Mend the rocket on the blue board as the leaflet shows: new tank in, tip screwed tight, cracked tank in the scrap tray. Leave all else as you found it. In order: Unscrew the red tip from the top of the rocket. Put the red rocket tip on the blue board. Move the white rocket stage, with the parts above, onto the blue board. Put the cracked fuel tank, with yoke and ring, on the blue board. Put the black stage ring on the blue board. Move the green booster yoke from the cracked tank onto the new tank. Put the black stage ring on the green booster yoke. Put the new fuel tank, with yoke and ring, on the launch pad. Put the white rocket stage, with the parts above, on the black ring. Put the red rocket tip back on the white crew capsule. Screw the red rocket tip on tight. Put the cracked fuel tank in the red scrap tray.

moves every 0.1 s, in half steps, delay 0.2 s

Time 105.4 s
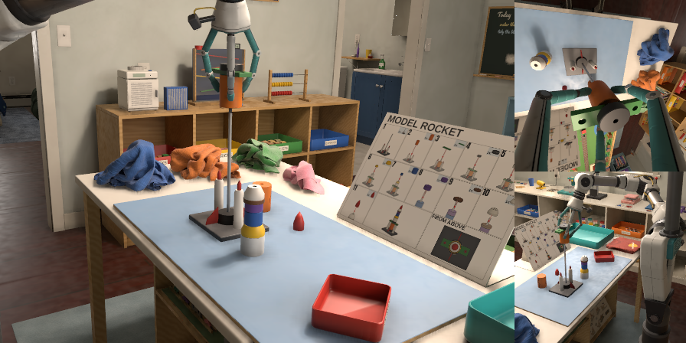C516 R486530521500593538495462592044t500474698i526515699m474515699e473472406

hold
hold
R496514501
R496534501
R498554501
R497564499i467487488m533486488
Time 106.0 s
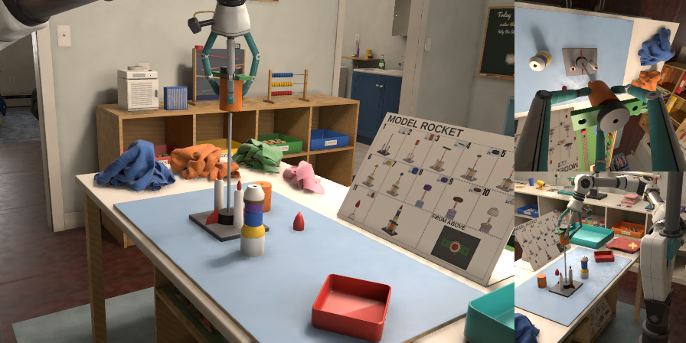C516 R486531521500593538495462592044t500474698i526515699m474515699e473473406

R497562499
R496556500
R498542501
R496530501
R496520501
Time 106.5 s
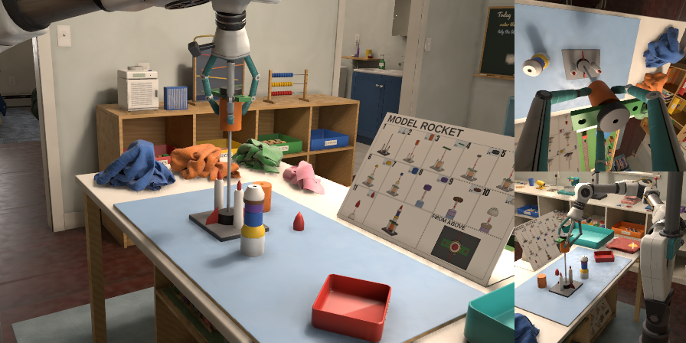C516 R486543521500593538495462592044t500474698i526515699m474515699e474478406

R496516500
R497514499
R498516501
R498520501e500506496
R496526501t500517496m534487488
